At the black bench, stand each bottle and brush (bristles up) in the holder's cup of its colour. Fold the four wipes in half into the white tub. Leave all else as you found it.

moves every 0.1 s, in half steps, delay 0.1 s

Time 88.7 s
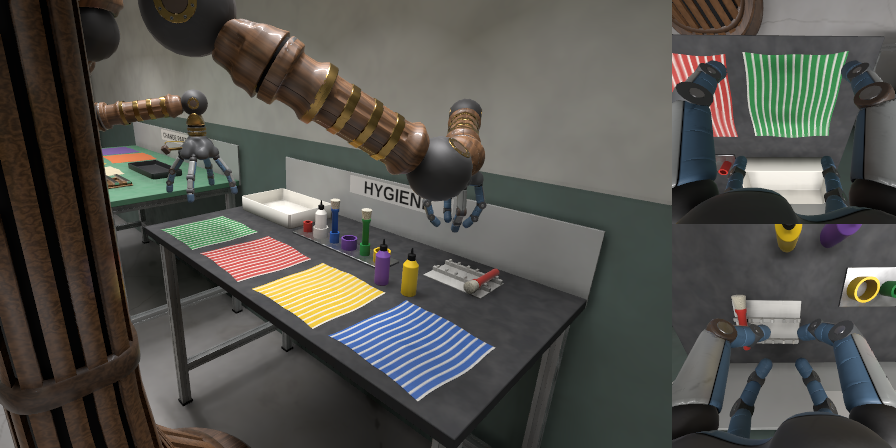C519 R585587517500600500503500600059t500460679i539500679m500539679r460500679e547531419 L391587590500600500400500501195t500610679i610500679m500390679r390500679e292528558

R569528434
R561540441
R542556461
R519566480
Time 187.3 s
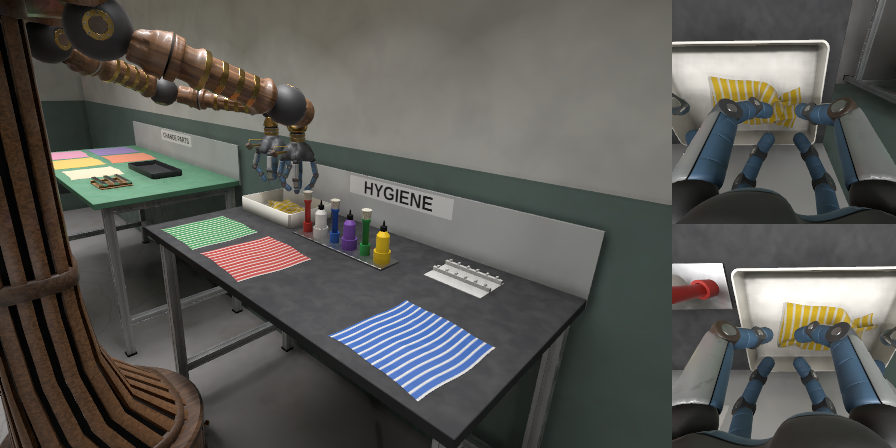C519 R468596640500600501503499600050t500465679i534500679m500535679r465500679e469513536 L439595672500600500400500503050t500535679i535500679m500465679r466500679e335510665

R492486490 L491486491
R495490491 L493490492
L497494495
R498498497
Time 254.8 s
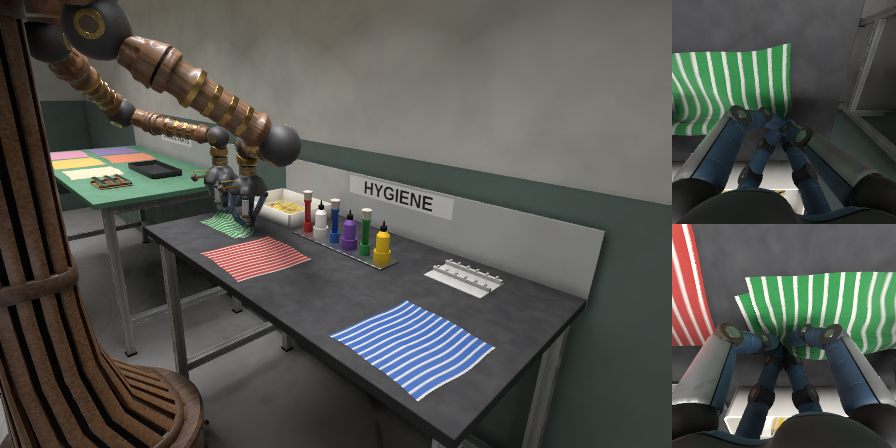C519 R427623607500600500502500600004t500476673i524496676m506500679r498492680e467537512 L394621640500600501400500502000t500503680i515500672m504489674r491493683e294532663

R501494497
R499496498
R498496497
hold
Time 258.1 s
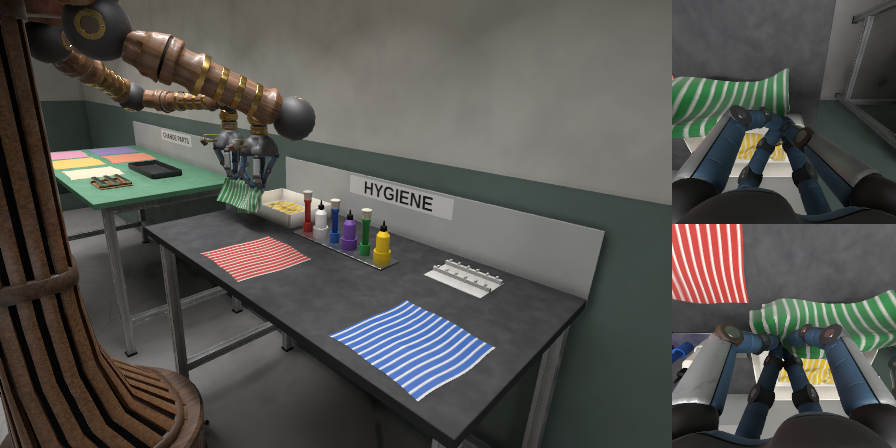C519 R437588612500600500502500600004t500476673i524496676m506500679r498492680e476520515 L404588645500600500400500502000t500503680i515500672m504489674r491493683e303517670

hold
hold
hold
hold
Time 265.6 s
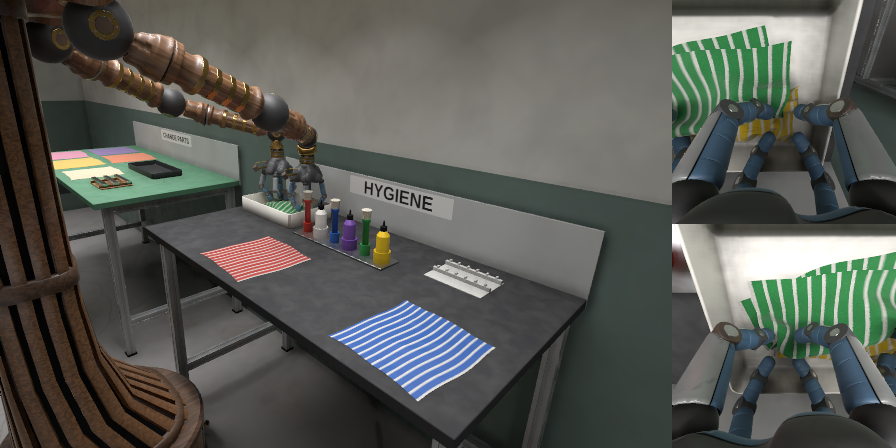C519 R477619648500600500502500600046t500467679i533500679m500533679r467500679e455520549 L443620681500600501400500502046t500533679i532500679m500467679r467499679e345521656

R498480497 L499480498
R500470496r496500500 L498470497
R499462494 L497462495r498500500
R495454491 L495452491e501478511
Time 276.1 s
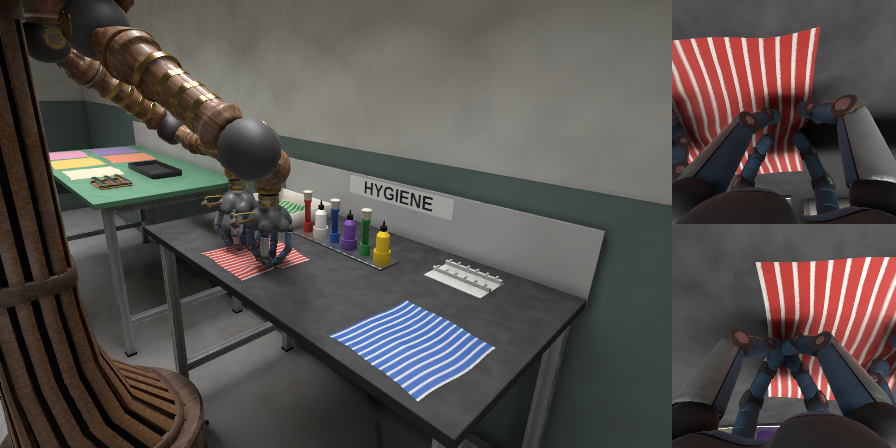C519 R457626527500600500508500600003t500486673i509497671m501508672r493497671e465526428 L428624561500600498400500508057t500539679i519500683m500462679r467500679e353543634

Li485500497
Rr527503479 Li484500496
Lt500490496i473500483m500515494r515500493
Ri474503480 Lt500478490i458500468m500531485r531500484
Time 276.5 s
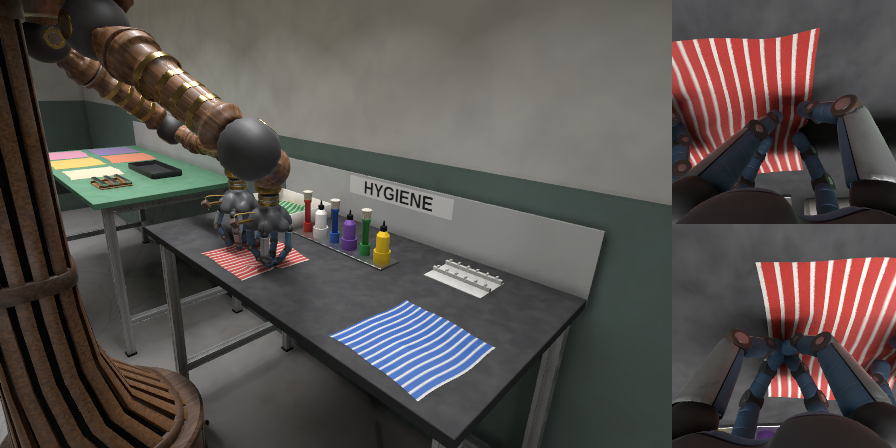C519 R457626527500600500508500600003t500486674i509497671m501508672r493497671e465526428 L428624561500600497400500508056t500538678i515500685m500463678r468500678e353543634

Lt500471485i454501458m500540476r539500475
Lt500480489i466500474m500528483r532500479
Rt500492505i511503507m499510507r490503507 Lt500491496i469499479m500517490r531500480
Rt500495505i508503507m499507507r492503507 Lt500491496i469499476m501517490r533499478
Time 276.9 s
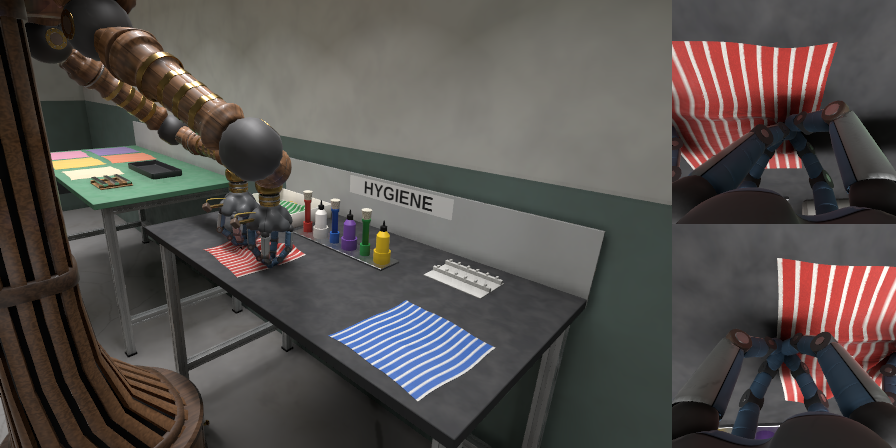C519 R458626528499600500508500600003t500486674i509497672m501508672r493497671e465526428 L428626562500600500400500508009t500516669i490501671m499487667r478501674e353544634

Rt500497504i506503506m499505506r494502506 Lt500513510i513498507m500485511r498499503
Rt500500503i500501503m499500503r500501503 Lt500514510m499484512r501500502
Rt500503501i498500501m500498501r502500501 Lt500511509m499485512r503501501
Rt500505500i496500501m500496501r503500501 Lt500500502m500497504r504501500
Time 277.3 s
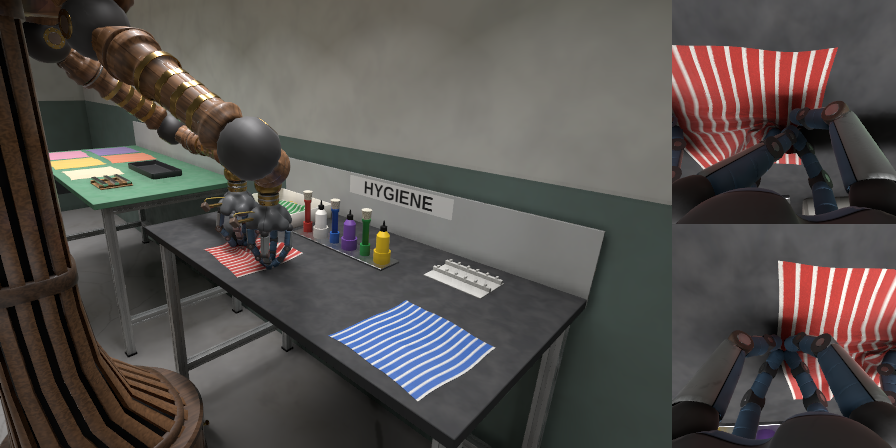C519 R457625527500600500508500600010t500482679i514500678m500512678r488500678e465526428 L428625562500600500400500508027t500526678i491502674m500479677r475500678e353543634

Rt500505500i495500500m500496500r504500500 Lt500497501m500502502r504500501
Rt500505500i500501500m500495500r505501500 Lt500500501m500504501r505500500
Rt500506500m500493501r507501501 Li507500504m499505500r506500500
Rt500506499m499492501r508501501 Lt500501500m499501500r507500500
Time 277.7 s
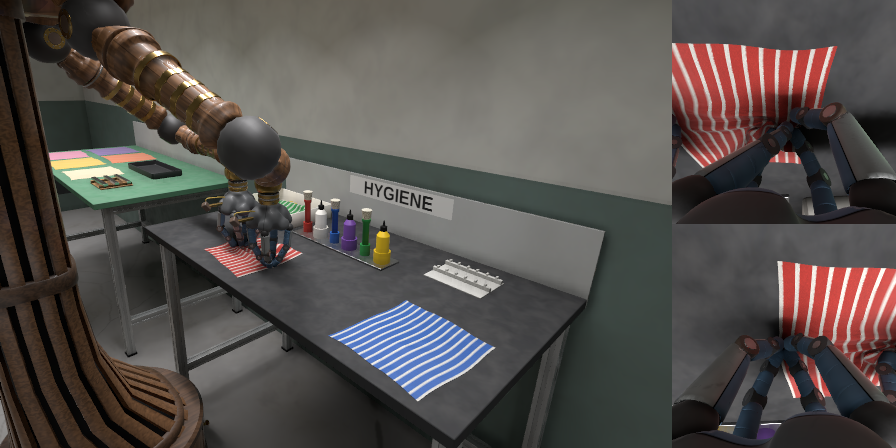C519 R458624528500600501508500600003t500487680i514500680m501510680r490499680e465526428 L428625562500600500400500508026t500525679i495500676m501480679r478500680e354543634

Rt500508498m499499498r501501498 Lr507500499
Rt500511499 Lt500497499m499503499r505499498
Rt500511498 Lt500485493i486499491m499520489r521499488
Rt500516492i484500492m498480492r520500492 Lt500475485i467500475m499535476r535500475
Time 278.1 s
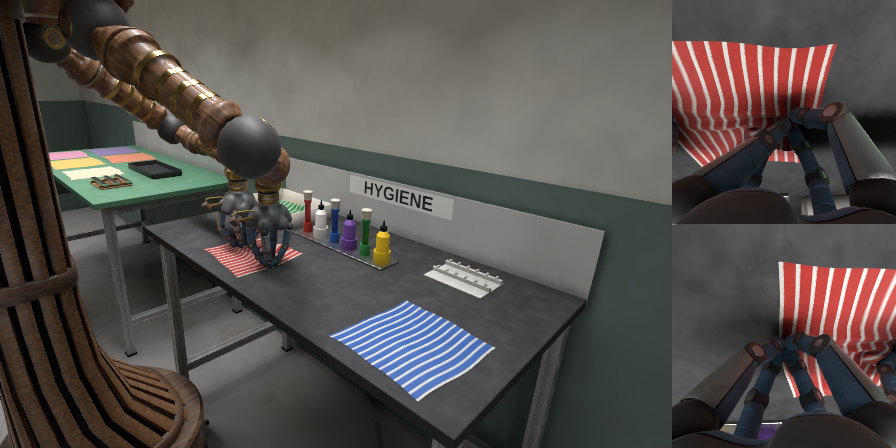C519 R457624527500600500508500600001t500489683i516500680m502510681r490500681e465525428 L428625563500600501400500508025t500525679i499500679m501480679r481500680e354543634

R496512505t500524482i469500480m499462480r540498480 Lt500473482i459499465m500539469r542500467
Rt500534473i457500466m499448464r553499463 L496504497t500478486
Rt500536472i457502465m498448459r554500458 Lt500479486m500535472
hold
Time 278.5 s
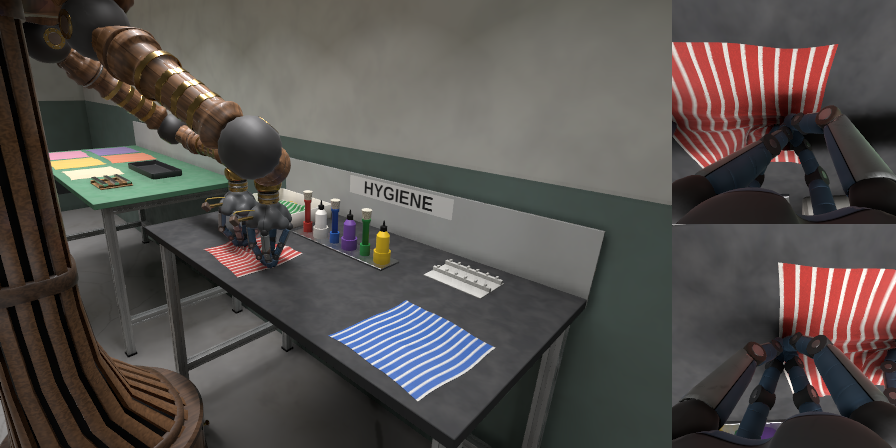C519 R457624527500600500508500600000t500490682i512497678m503506682r492500683e466525428 L428625562500600501400500508006t500514674i494502676m500489675r482500679e354543634

Ri459504466 L499504498
R495512503
hold
L498504497
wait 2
R493512504
L498506497
hold
R494512506 L500504496
hold
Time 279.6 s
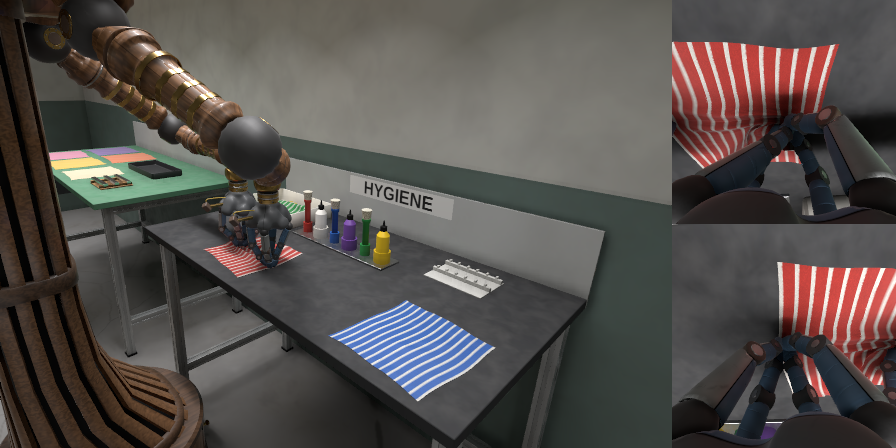C519 R457624528501600500509500600000t500490682i511496678m503505682r492499683e466526428 L429625562500600501400500508005t500514674i494502676m501489675r482501679e354543633

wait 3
R491512505
L500506496
hold
hold
R494508506
R494502506 L498504497
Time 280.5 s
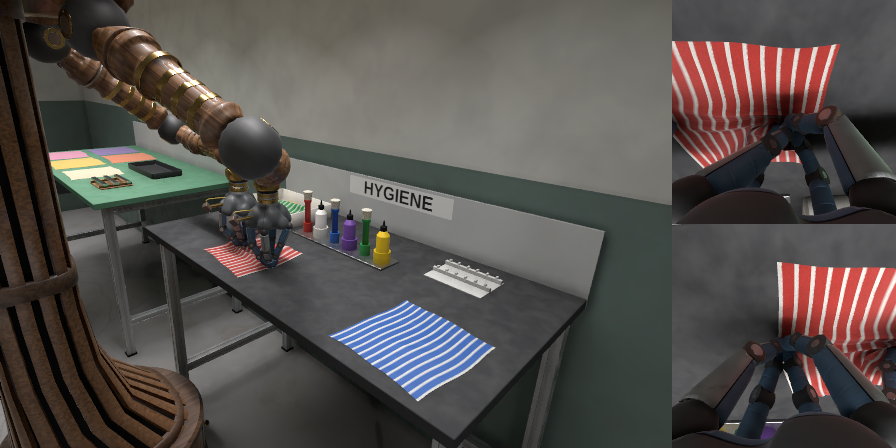C519 R457624528501600500509500600000t500490682i511496678m503505682r492499683e466526428 L429625562500600501400500508005t500514674i494502676m501489675r482502679e354543633

R493494504
R495484503
R497476499
R497476499
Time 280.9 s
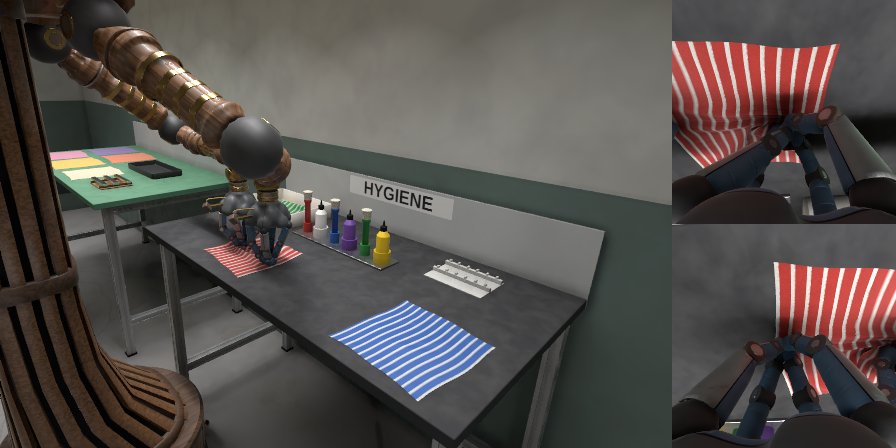C519 R457622529500600500508500600000t500490682i511496678m503505682r492500683e466525428 L429625562500600501400500508005t500514674i494502676m502489675r482501679e354543633

R497482499
R498488501
R498492501t500516490i483504491m497482487r522500485
Rm497483486r521500484
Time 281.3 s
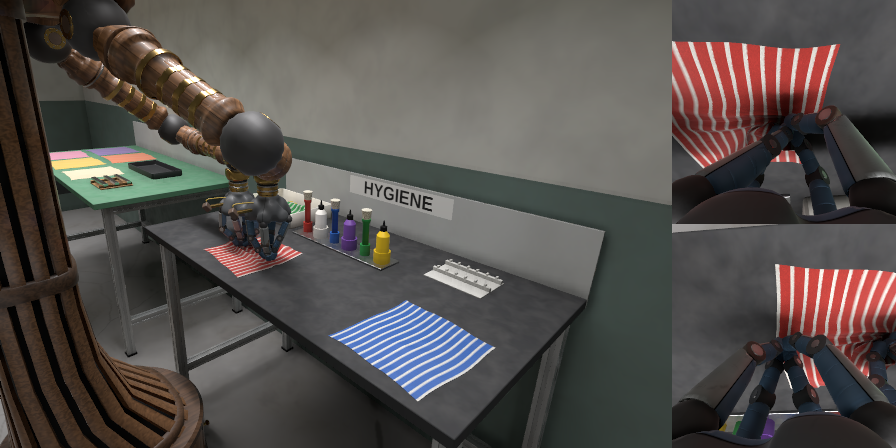C519 R457618528500600500508500600000t500490682i511496678m503505682r492500683e466524427 L429625562500600501400500508005t500514674i494502676m502489675r482501679e354543633

Ri483503490m497481484r521500483
Rt500518488i479503487m498477482r526500481
Rt500515490i483503489m498480486r522500485
Rt500510493i490503494m498487491r515500490
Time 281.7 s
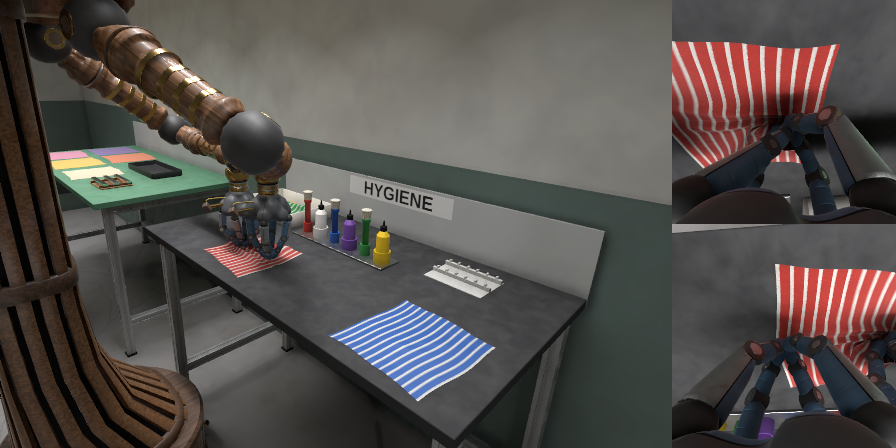C519 R457618528500600500508500600000t500491680i512498678m502508680r490501681e467523427 L429625562500600501400500508005t500514674i494502676m502489675r482501679e354543633

Rt500506495i494503495m498491493r511499492 Lt500484488i469498474m498529477r538499471
Rt500491499i508503499m497507497r495499497 Lt500500497i495498492m498507492r516499487
Rt500480499i523503501m497527502r477499499 Lt500520503i530498503m498479502r487499498
Rt500475500i527503502m498530501r470499501 Lt500525505i546498504m498469504r477499501
Rt500479500r477499501 Lt500521504i544498504r475499503
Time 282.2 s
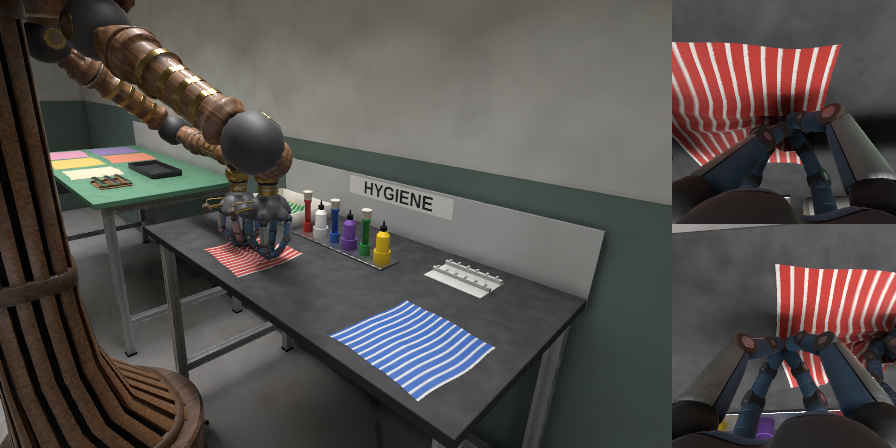C519 R457618528500600500508500600006t500486678i516500677m501512678r487501679e467523427 L429625562500600501400500508011t500518674i494502676m502488675r481501677e354543633

Ri509500501m500510499 Lt500515503i533500502m500483503
Rr497500499 Lt500510502i523500501m500489502r488500502
Rt500499500i500499500 Lt500508502i517500500m500490502r490500502
Li512500501r494500501
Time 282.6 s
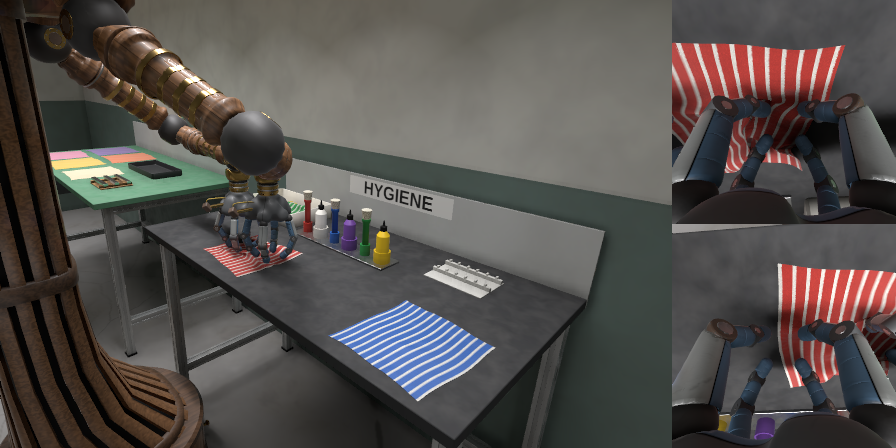C519 R457618528500600500508500600058t500461679i539501679m500539679r461500679e467523427 L429625561500600500400500508060t500540678i541500677m501461678r459500678e354543633

Ri499499500m500499500r501500500 Lt500500501i499500500m499501500r502500499
Rt500501500 Lt500493498i486500498m499512497r512500497
Lt500485495i476500494m499522492r522501492
Ri499500500 Lt500482493i474500491m500525489r525501490
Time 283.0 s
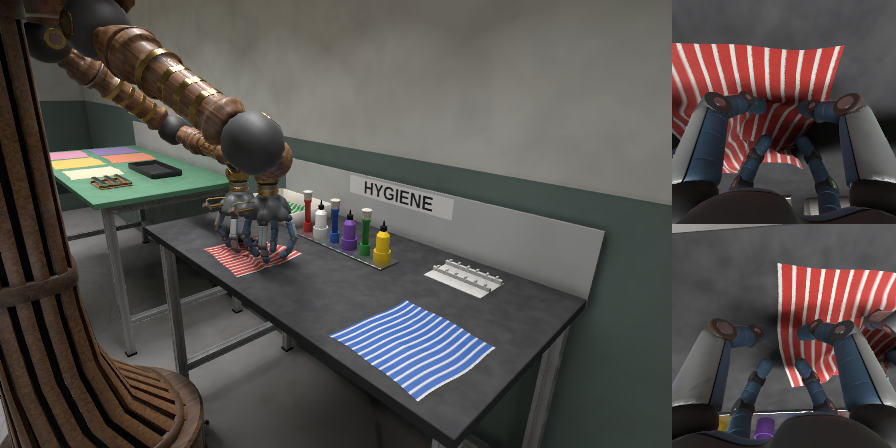C519 R457618528500600500508500600057t500461679i539500679m500538679r461500679e467523428 L429625561500600500400500508059t500541678i544500677m500462678r460499677e354543633

Lt500490496i486500495m500513495r513500495
Lt500499501i499500501m500500502r500500502
Lt500504504i507500505m500493506r493500506
Lt500516506i520500508m500476508r478500508
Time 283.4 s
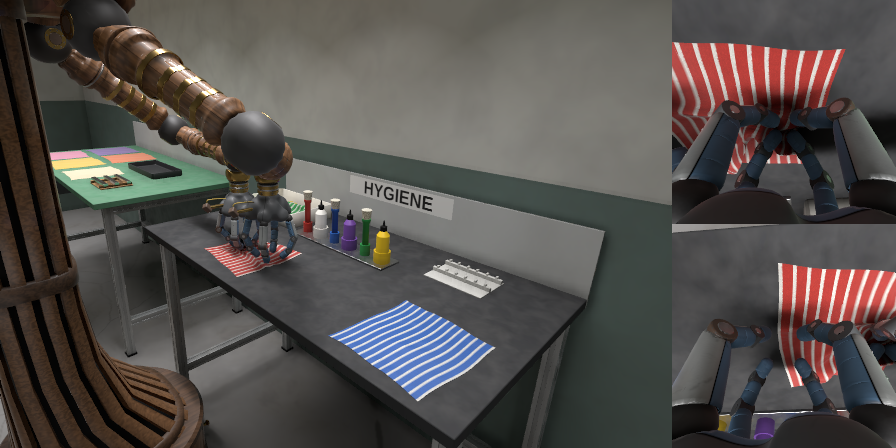C519 R457618528499600500508500600056t500462679i538500679m500538679r462500679e467523428 L429626561500600500400500508024t500525673i522500671m500482670r480500671e354544633

Lm500479506
Lt500514503
Lt500510503i508500503m500491502r493500502
Lt500509502i507501502m500492502r495500501
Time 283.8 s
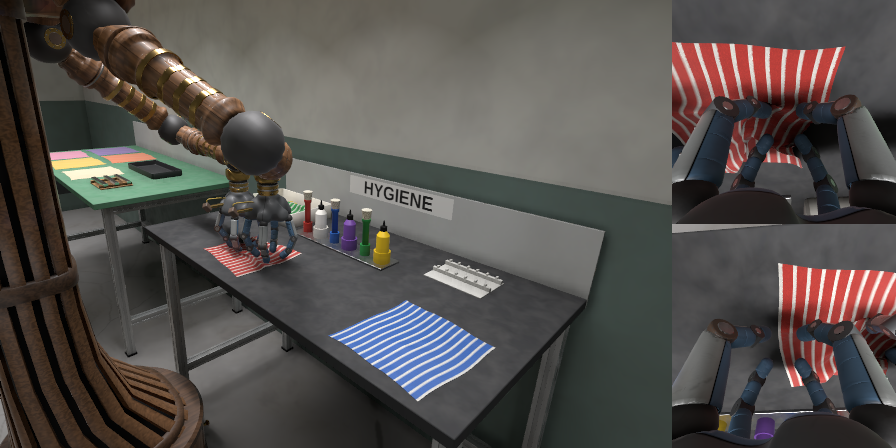C519 R457618528500600500508500600056t500462679i538500679m500538679r462500679e467523428 L429625561500600500400500508055t500538677i538499677m500463677r462500678e354543633

Li507501502m500492502r495500501
Lt500507502i507501502m499493502r495500501
Li507501502m499493502r495500502
Li507501502m499493502
Lt500504502i508501502m499492502
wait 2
L497498502t500503501i507502502m498493502
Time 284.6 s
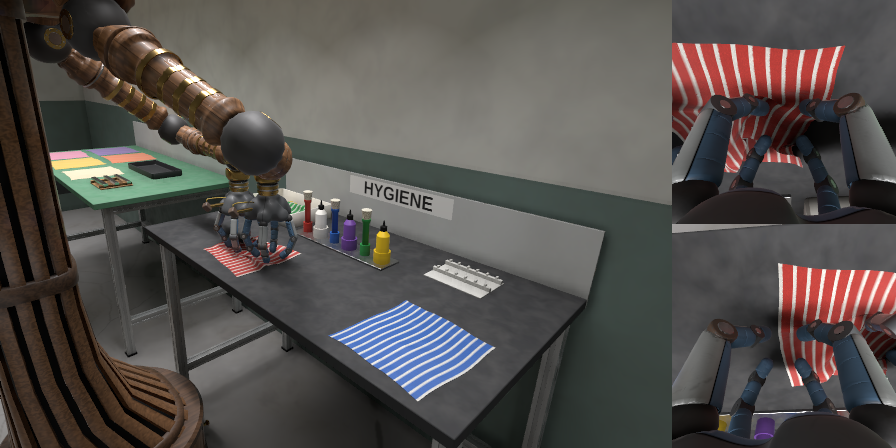C519 R457618528500600500508500600056t500462679i538500679m500538679r462500679e467523428 L429625561500600500400500508065t500543679i542499678m501459678r458499679e354543633

L497488502r496501501
R497498502 L495480503t500501500i504502502m498494502
R493496504 L493474504t500497499i499500500m499499501r502500499
R491494505 L489476509i495499499m501504499
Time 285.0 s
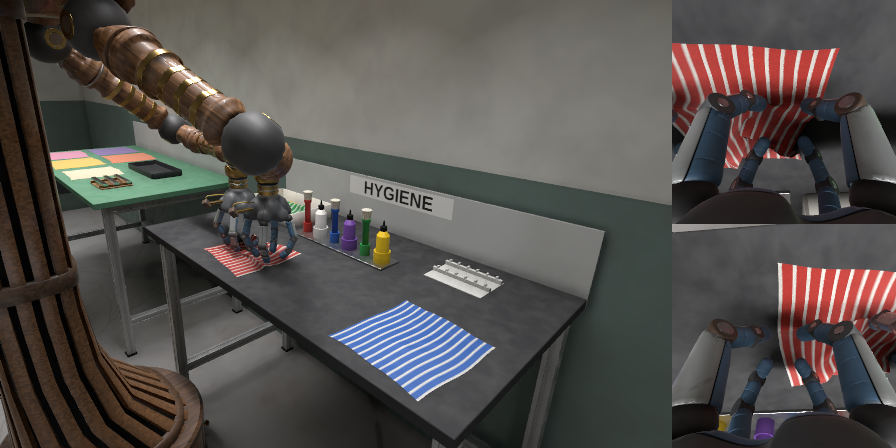C519 R457618529499600500508500600056t500462679i538500679m500538679r462500679e467524428 L428622562500600500400500508073t500545680i548501681m499452680r455500680e354543634

R490492506 L484480513t500497499i494499498m501506498r503500499e493488516
R490492508 L483484514i496499499
R490494508 L484486513r501500500
R492496507 L486488512
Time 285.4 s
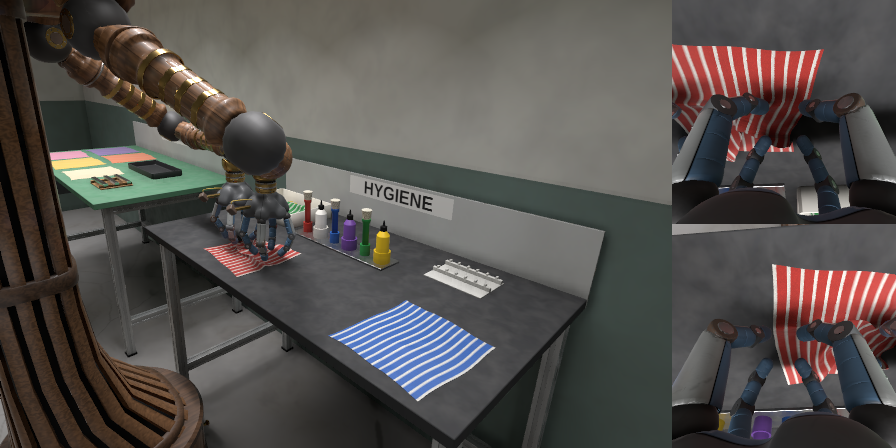C519 R455617530500600500508500600056t500462679i538500679m500538679r462500679e467524429 L426618565500600500400500508065t500542679i542500679m500458679r458500679e352541637

R494496506 L487488510
R493496504 L490490508
L494494506
L495496503
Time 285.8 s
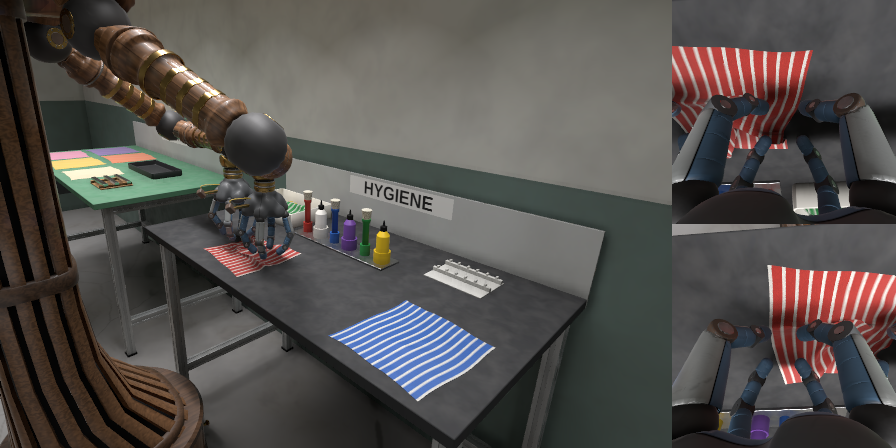C519 R454616531500600500508500600056t500462679i538500679m500538679r462500679e467524430 L424616566500600500400500508065t500542679i542500679m500458679r458500679e350540639

R498498501
hold
hold
R492498498 L504498503t500498500i497500500m500502500r503500500
R489498497 L509498504t500492500i491500500m500508500r508500500
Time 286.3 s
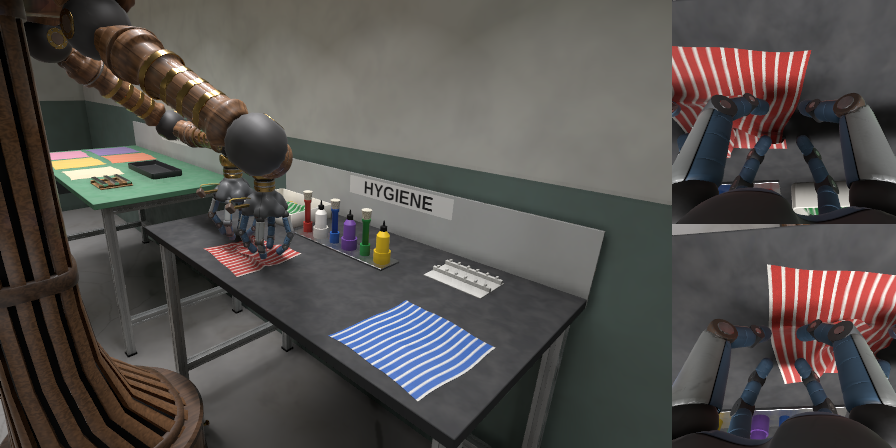C519 R454616531500600500508500600056t500462679i538500679m500538679r462500679e467524430 L424616567500600500400500508064t500542679i542500679m500458679r458500679e349540640

R484498495 L515498506t500489500i488500500m500511500r512500500
R481498495 L520498507t500488500i487500500m500512500r512500500
R478498494 L523498508t500488500i487500500m500512500r512500500
R478498494 L522498506t500488500i487500500m500512500r513500500
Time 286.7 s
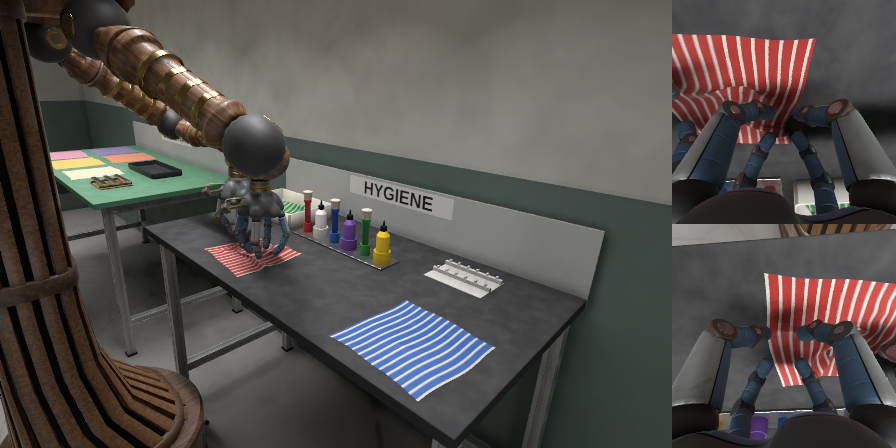C519 R451616530500600500508500600056t500462679i538500679m500538679r462500679e467525429 L427616568500600500400500508043t500531679i531500679m500468679r469500679e351539639

R478498494 L522498506t500490500i493500499m500512500r511500500
R478496494 L523498508t500495500i493500499m500506500r506500499
R478496494 L522498511t500499500i497500499m500502499e517488497
R478498494 L521498509t500496498i492500497m500506497r507500497
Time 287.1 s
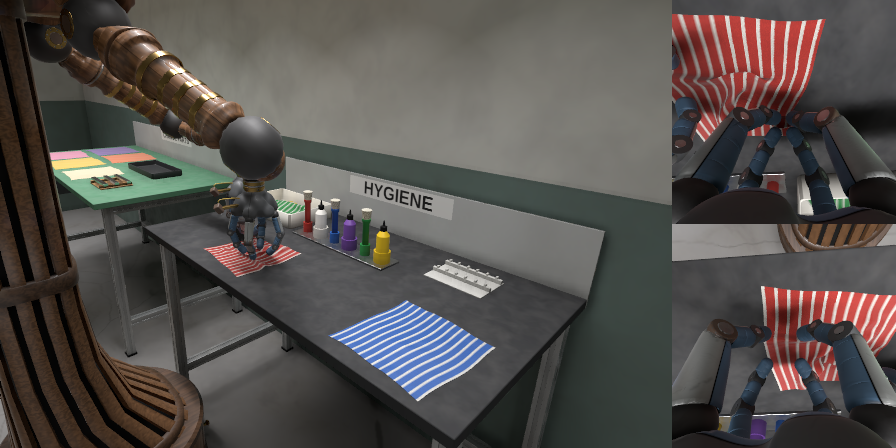C519 R447616529500600500508500600056t500462679i538500679m500538679r462500679e466526428 L434615570500600500400500508018t500518679i519500679m500481679r482500679e354538638

R478500494 L520498507t500499500i499500500m500502500r501500500
R478500494 L522498506t500497498i496500498m500505498r504500498
R480504493 L523498508t500494497i492500496m500509496r508500496
R483508494 L523498508t500501501i502500501m500499501r498500501
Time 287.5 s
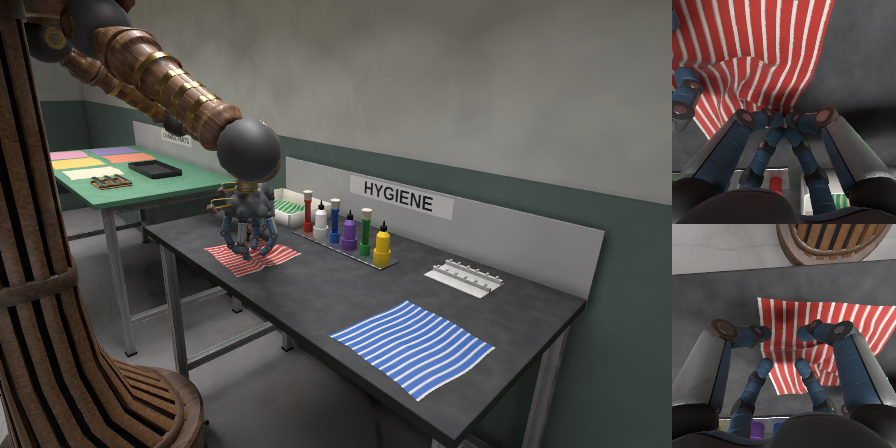C519 R442616527500600500508500600056t500462679i538500679m500538679r462500679e465526428 L439615572500600500400500508010t500515677i514500677m500485677r486500677e358536637

R485512497 L520504507
R487514498 L517512506
R492516498 L512518505
R496518500 L506520503
